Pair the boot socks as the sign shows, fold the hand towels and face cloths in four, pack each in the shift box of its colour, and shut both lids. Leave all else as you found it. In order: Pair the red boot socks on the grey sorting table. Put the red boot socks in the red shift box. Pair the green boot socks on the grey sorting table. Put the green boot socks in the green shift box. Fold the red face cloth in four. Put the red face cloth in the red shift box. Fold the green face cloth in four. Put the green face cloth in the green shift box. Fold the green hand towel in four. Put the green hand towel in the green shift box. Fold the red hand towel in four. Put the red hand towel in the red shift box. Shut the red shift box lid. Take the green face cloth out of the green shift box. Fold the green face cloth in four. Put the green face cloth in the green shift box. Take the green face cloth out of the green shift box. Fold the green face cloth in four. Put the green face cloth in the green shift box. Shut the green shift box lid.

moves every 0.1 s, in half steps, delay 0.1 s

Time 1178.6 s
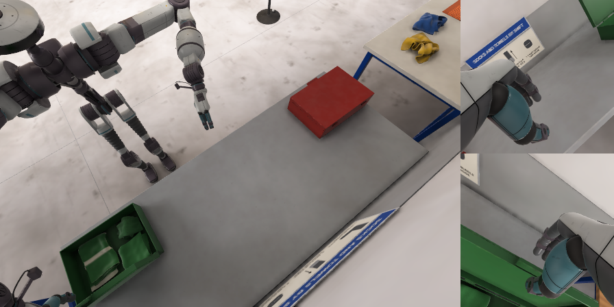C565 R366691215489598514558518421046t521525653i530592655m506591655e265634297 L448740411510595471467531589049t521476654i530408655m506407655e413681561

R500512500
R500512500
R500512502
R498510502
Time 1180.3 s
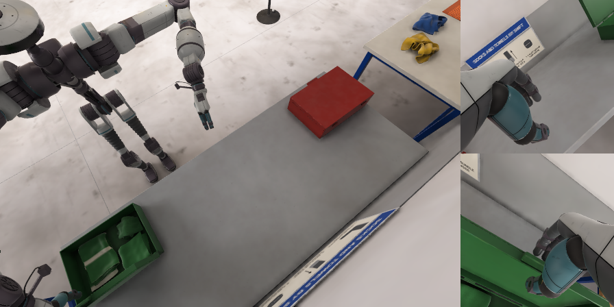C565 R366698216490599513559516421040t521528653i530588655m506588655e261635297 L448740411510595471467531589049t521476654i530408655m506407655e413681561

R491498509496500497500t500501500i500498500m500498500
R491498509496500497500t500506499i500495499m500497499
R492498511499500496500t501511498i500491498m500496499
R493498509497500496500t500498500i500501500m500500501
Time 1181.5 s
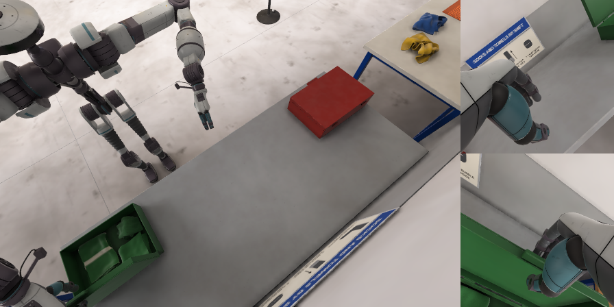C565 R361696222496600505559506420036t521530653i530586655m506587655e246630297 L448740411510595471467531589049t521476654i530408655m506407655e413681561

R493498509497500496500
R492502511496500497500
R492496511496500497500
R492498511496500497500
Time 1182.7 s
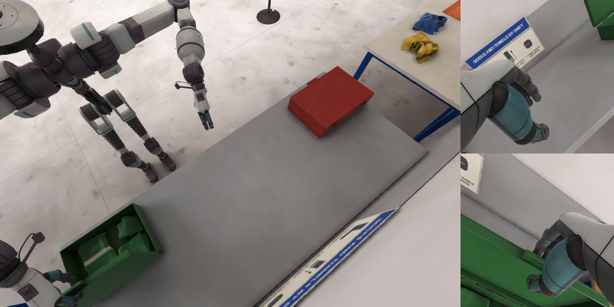C565 R356696228503600496559495419035t521530653i530586654m506586655e234628299 L448740411510595471467531589049t521476654i530408655m506407655e413681561

R493500509496500497500e478512499
R493500509496500497500e480510499
R492504511496500497500e480512499
R492498511496500497500e482504502
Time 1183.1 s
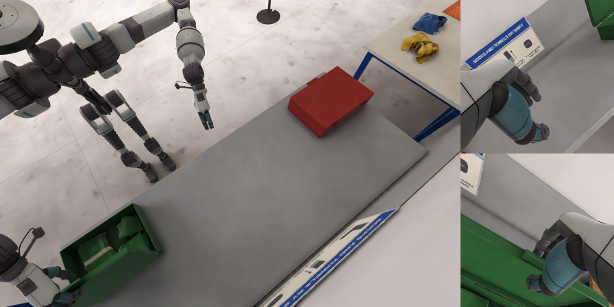C565 R355696230505600493559491420035t521530653i530586654m506586655e229630299 L448739411511595471467531589049t521476654i530408655m506407655e413681561

R492502511496500497500
R493496509497500496500
R492504511496500497500
R493502509496500497500
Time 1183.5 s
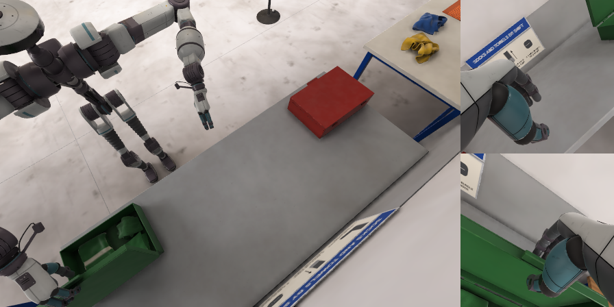C565 R353696233508599490559488420035t521530653i530586654m506586655e225631299 L448740411510595471467531589049t521476654i530408655m506407655e413681561

R493500509496500497500
R493502509496500497500
R492502511496500497500
R492502511496500497500
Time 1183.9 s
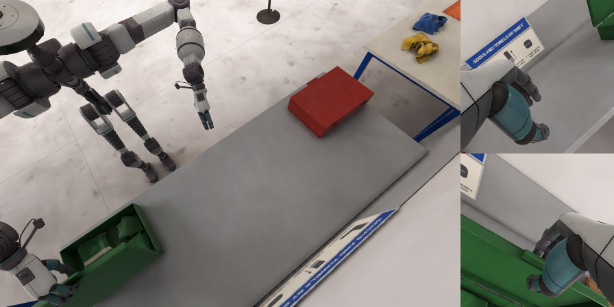C565 R352696234509599487558484420035t521530653i530586654m506586655e222631300 L448740411510595471467531589049t521476654i530408655m506407655e413681561

R492502511496500497500
R493502509496500497500
R493502509496500497500e487496504
R493502509496500497500
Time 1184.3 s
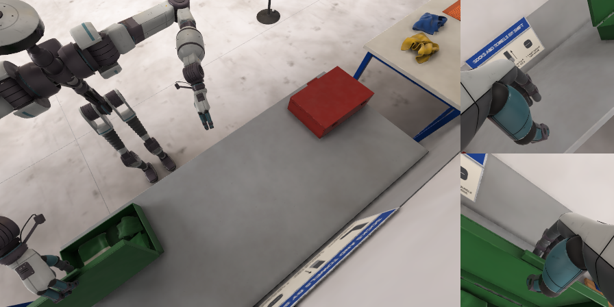C565 R350697236511598484558481421035t521530653i530586654m506586655e219631300 L448740411510595471467531589049t521476654i530408655m506407655e413681561

R495502509496500497500
R492506511498500498500
R493502509497500496500
R493502509
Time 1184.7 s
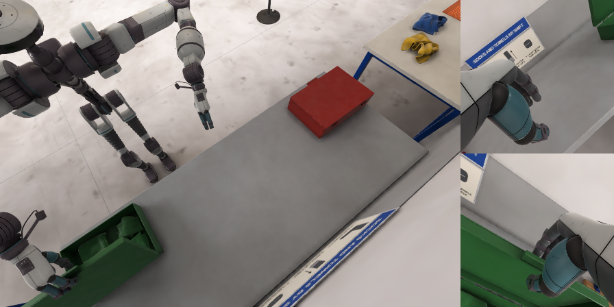C565 R349697239513597482558478421035t521530653i530586654m506586655e215632301 L448740411510595471467531589049t521476654i530408655m506407655e413681561

R493504509496500497500
R493502509496500497500
R492504511496500497500
R493504509496500497500t500501500
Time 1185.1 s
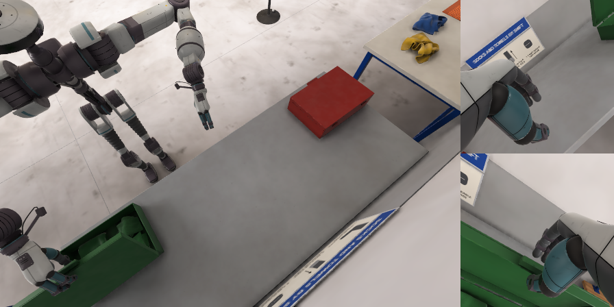C565 R347698240516597479557474422036t522530653i530586654m506586655e212634302 L448740411510595471467531589049t521476654i530408655m506407655e413681561

R493504509496500497500
R493504509496500497500
R493504509496500497500
R493504509496500497500
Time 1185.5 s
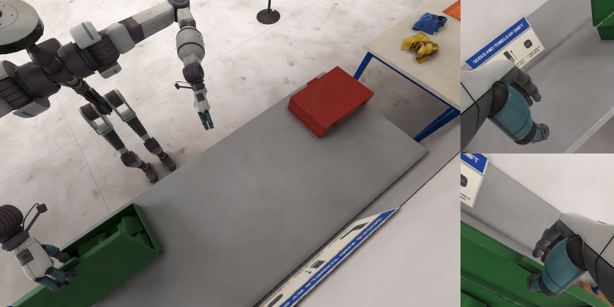C565 R346698242518596476556471423035t522530653i530586654m506586655e209636302 L448740411510595471467531589049t521476654i530408655m506407655e413681561

R493502509496500497500e485504504
R494504511496500497500e487500504
R495504509496500497500
R495502507496500497500
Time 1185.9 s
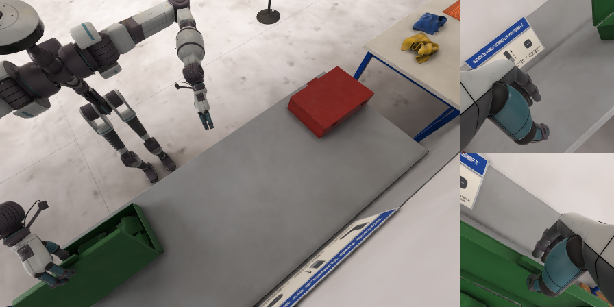C565 R345699245520594473556467424035t522530653i530586654m506586655e206637303 L448739411511595471467531589049t521476654i530408655m506407655e413681561

Rt500500501
hold
hold
R500500500t500501500
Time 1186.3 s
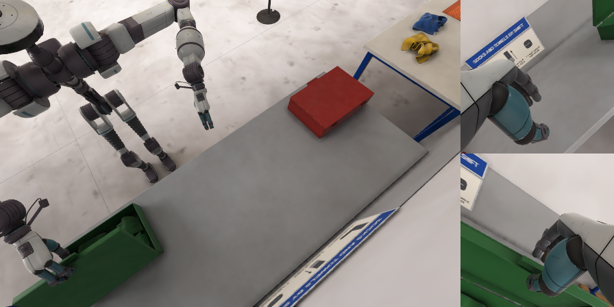C565 R344699245520594472555466424036t521529654i530586654m506586655e206637303 L448740411510595471467531589049t521476654i530408655m506407655e413681561

hold
R497502506498500498500t500502499
R492506511496500497500
R488510517493498495500
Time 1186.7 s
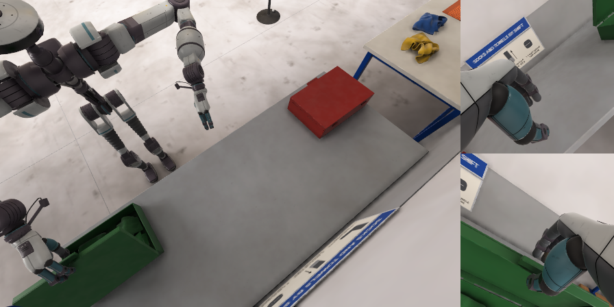C565 R343700247522593471555464425035t521531653i530586654m506586655e204639303 L448740411510595471467531589049t521476654i530408655m506407655e413681561

R483510522491498493500
R480512526491500493500
R481512524489500492500
R483514524489500492500
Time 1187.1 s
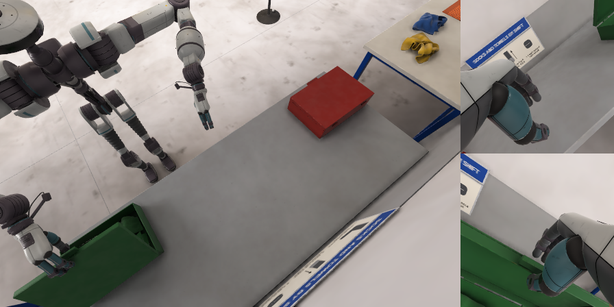C565 R340702251526590465554456428035t521531653i530586654m506586655e197645304 L448740411510595471467531589049t521476654i530408655m506407655e413681561

R483516524489500492500e473524509
R483516524491500493500
R483514524491500493500
R483516524489500492500
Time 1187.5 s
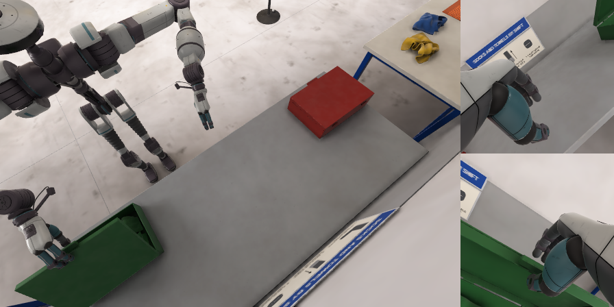C565 R336705256531585458551448432035t521530653i530586654m506586655e192650306 L448740411510595471467531589049t521476654i530408655m506407655e413681561

R483518522489500492500
R483518522491500493500
R483516522491500493500t500501500
R483518522491500493500
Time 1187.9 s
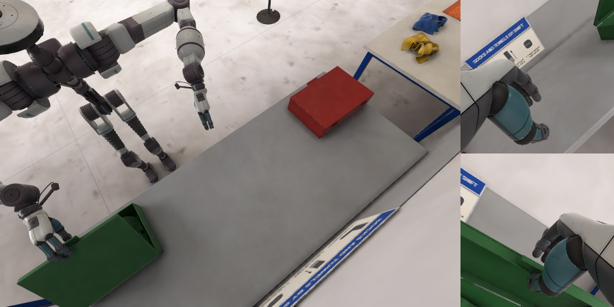C565 R333708261536580452547440436035t521530653i530586654m506586655e186657308 L448740411510595471467531589049t521476654i530408655m506407655e413681561

R483518522491500495500
R485520522491500495500e487516506
R485520520491500493500e489514507
R485518520491500493500
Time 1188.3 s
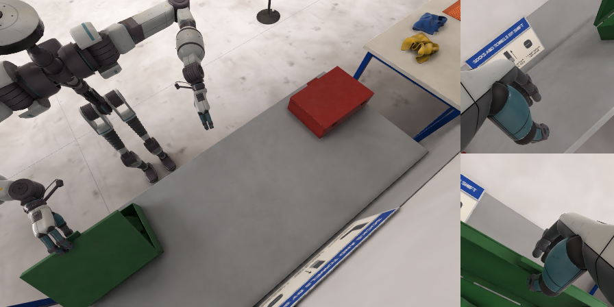C565 R329712265540574446544433440036t521530653i530586654m506586655e183661310 L448740411510595471467531589049t521476654i530408655m506407655e413681561

R483518520493500495500
R483524522493500495500
R485522520491500493500
R485522520491500493500
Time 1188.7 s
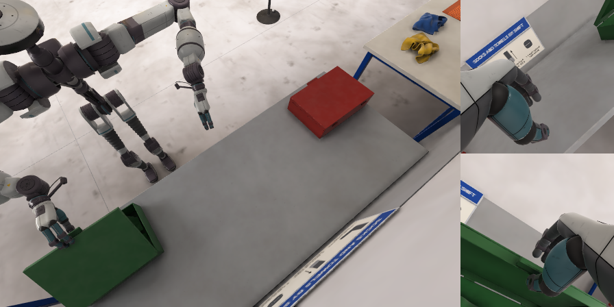C565 R326716270543569442541427445036t521530653i530586654m506586655e180665312 L448740411510595471467531589049t521476654i530408655m506407655e413681561

R487522521491500495500
R487522519493500495500t500502500
R488524517493500495500
R488526517493500495500t500503500
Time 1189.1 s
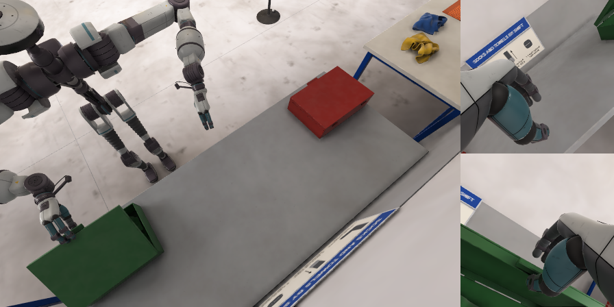C565 R323720274546563438538423449036t521529654i530586654m506586655e178669313 L448740411510595471467531589049t521476654i530408655m506407655e413681561

R488526517493500495500
R488526515493500495500
R488528515493500495500
R490528513493500495500e498524502
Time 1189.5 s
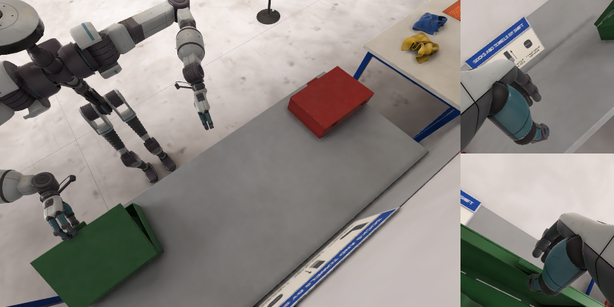C565 R321726277548558434535418454035t521530654i530586654m506586655e178673313 L448740411510595471467531589049t521476654i530408655m506407655e413681561

R490528513493500495500
R491526511495500495500t500503499
R493524507495500495500
R495518505
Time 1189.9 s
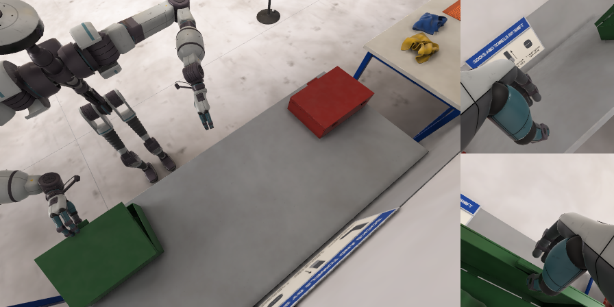C565 R319732279551553432531415458034t522531653i530586654m506586655e178677313 L448740411510595471467531589049t521476654i530408655m506407655e413681561

R497514504496500497500
R500506502
hold
hold
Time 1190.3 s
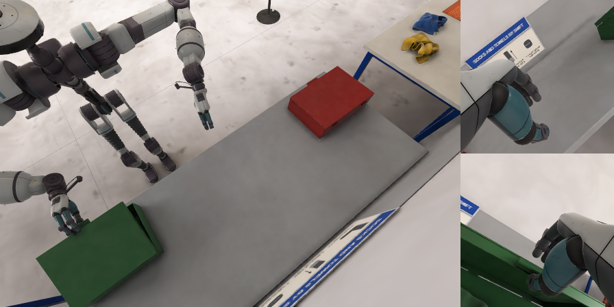C565 R318733280551551431530414459035t522531653i530586654m506586655e179678313 L448740411511595471467531589049t521476654i530408655m506407655e413681561

R500504502t499502500
R497508506498500500500
R497512508496500497500
R495516509494500497500
R492518511494500497500
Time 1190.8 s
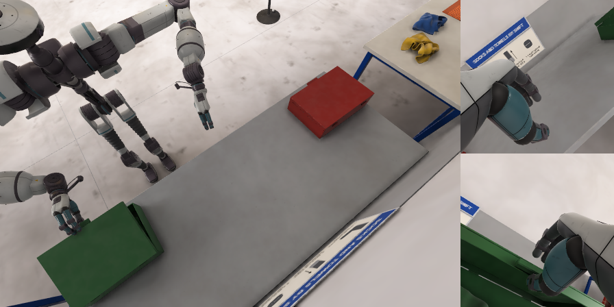C565 R318735281552550430529413460035t521530653i530586654m506586655e180680312 L448740411510595471467531589049t521476654i530408655m506407655e413681561

R492518511496500497500
R493518509496500497500t501502499
R493518509494500497500
R495518509495500495500t501503499
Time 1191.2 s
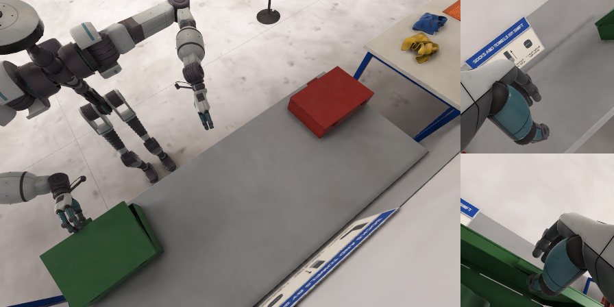C565 R316739283553545428527411464035t521530653i530586654m506586655e181683312 L448740411510595471467531589049t521476654i530408655m506407655e413681561

R495520509497500496500e504522501
R495520507494500497500
R493520507494500497500t501503500
R495518507495500495500
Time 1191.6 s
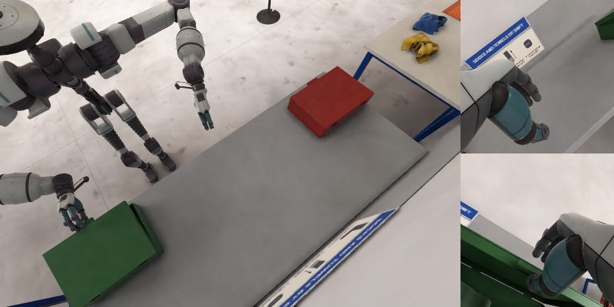C565 R315743285554542427525409467035t521530653i530586654m506586655e182687312 L448740411510595471467531589049t521476654i530408655m506407655e413681561

R495520505
R497520506496500497500
R497518506494500497500
R497518504494500497500
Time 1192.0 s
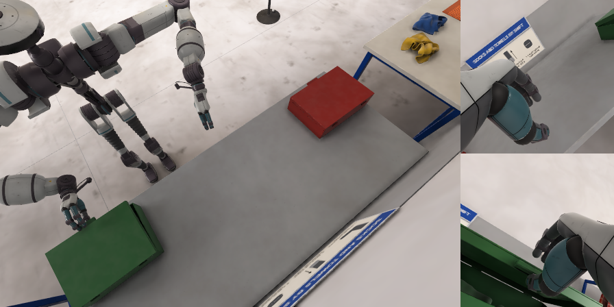C565 R314747286555538426523407470035t522530653i530586654m506586655e184690311 L448740411511595471467531589049t521476654i530408655m506407655e413681561

R498516502496500497500
R498512502498500498500
R500508502498500498500
hold
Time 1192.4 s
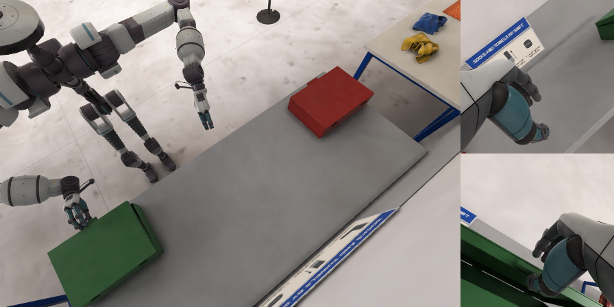C565 R314750287556535425521406472035t522530653i530586654m506586655e186692310 L448740411510595471467531589049t521476654i530408655m506407655e413681561

Rt499503499
R500500500
hold
Rt500503500
R500504500498502500500
R500508500
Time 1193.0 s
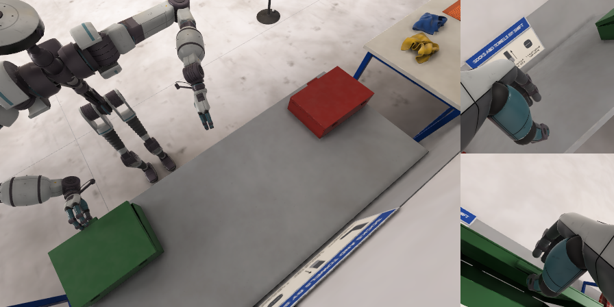C565 R314750287556534425520406473035t521530653i530586654m506586655e187693310 L448740411510595471467531589049t521476654i530408655m506407655e413681561

R500512500498500500500
R500512500498500498500
R498512502498500498500e513506496
R500512502496500497500
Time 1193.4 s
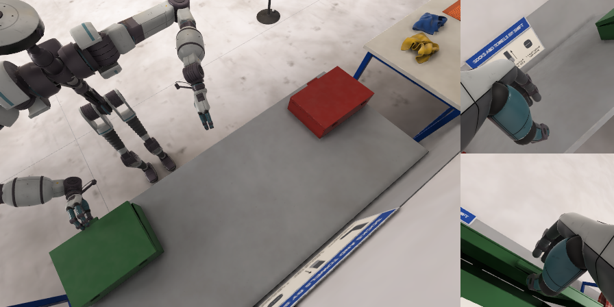C565 R313753287556532424519405474035t521531653i530586654m506586655e188694309 L448740411511595471467531589049t521476654i530408655m506407655e413681561

R500512500
R500514500498500500500
R500510500t500502499
R500510500498500498500
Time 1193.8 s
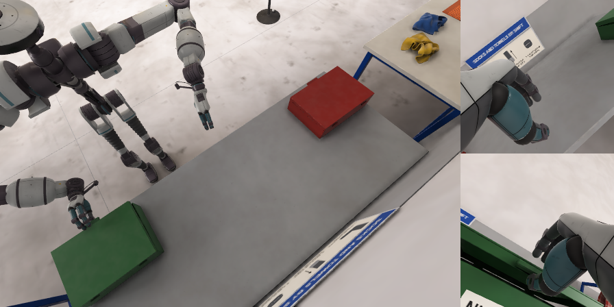C565 R314755287556530423518405476035t521531653i530586654m506586655e190696309 L448740411510595471467531589049t521476654i530408655m506407655e413681561

R498512500496500497500
R500512502t500502500e502514502
R500510502e497518508
R500508500498500498500e497518508
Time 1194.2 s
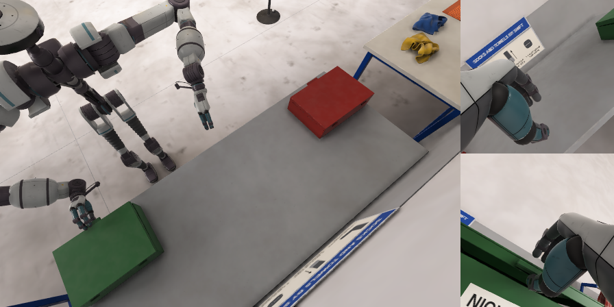C565 R313758287557528423517404477035t521530653i530586654m506586655e191699309 L448740411510595471467531589049t521476654i530408655m506407655e413681561

R498508500
R500508500498500500500
R500506500t500503500
R500506500498500500500
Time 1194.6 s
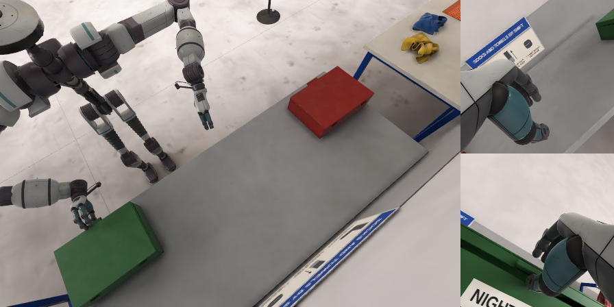C565 R313759287557527422516404479036t521530653i530586654m506586655e191701310 L448740411511595471467531589049t521476654i530408655m506407655e413681561

R500506500
R500506500t500504499
R500506500498500498500
R500506500
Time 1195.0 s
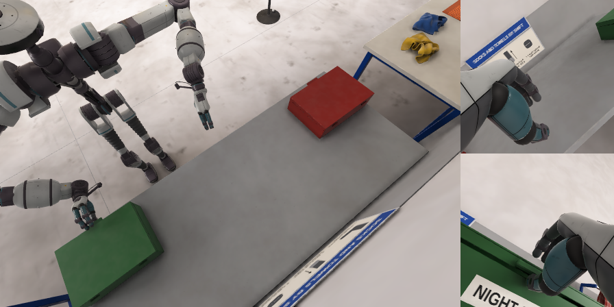C565 R313761287557526422516403479035t521530653i530586654m506586655e192702310 L448740411511595471467531589049t521476654i530408655m506407655e413681561

R500506500
R500504500
R500506500498500500500t500502500
R500506500
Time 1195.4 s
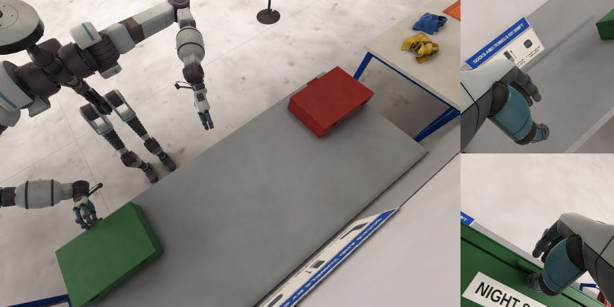C565 R313762287557525422515403480034t521531653i530586654m506586655e193703310 L448740411510595471467531589049t521476654i530408655m506407655e413681561

Rt500501500
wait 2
Rt500499500
R500500500
R497502504
R493502509t500499500
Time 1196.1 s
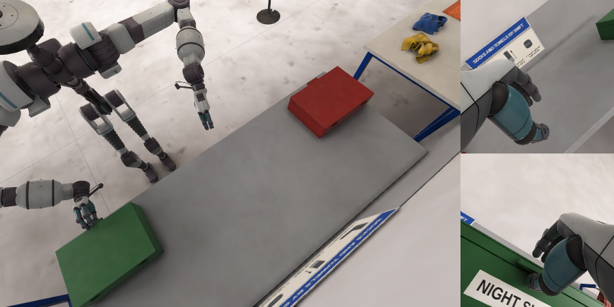C565 R313763288557524422515403481034t521531653i530586654m506586655e193704310 L448740411510595471467531589049t521476654i530408655m506407655e413681561

R490502515500500498500
R487502519
R485502518
R485502518e496498501
